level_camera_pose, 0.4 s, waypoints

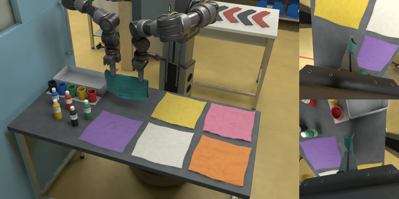R -185 925 1451, 0 100 0, 34 0 94, 2. L -33 925 1395, 0 100 0, -34 0 -94, 2. Base. Camera 1142, 1 61 80, 100 -1 0
R454731613500600500534500594002 L492731599500600500466500406002 B500500500

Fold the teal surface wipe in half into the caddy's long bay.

R454731613500600500534499594000 L492731599500600500466500406000
